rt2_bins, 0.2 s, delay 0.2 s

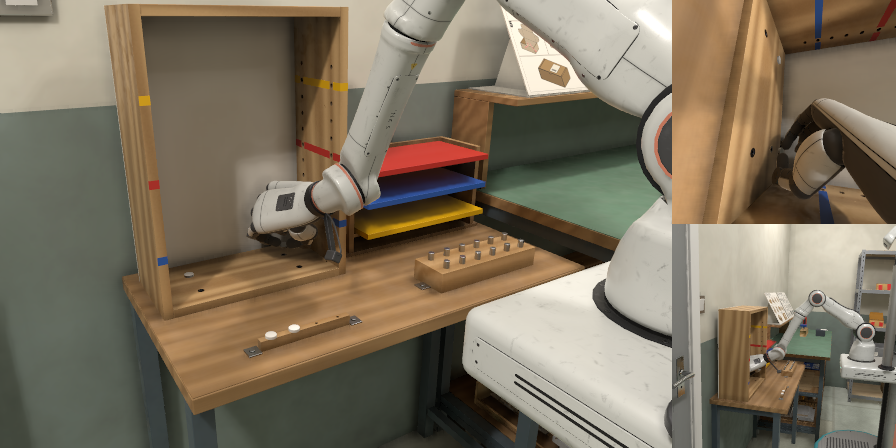R 802 86 35, 61 -38 -70, 60 79 9, 0, tips 24 50 155, 26 81 157, 9 62 100, -14 58 89, -30 56 80. Base. Camera -181 561 480, 80 -49 -35, -52 -85 0

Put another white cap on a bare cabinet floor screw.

0 126 130 127 139 142 115 255 128 128 128 128 128 128 128 128 128 128 128 128 128 128 128 128 128 128
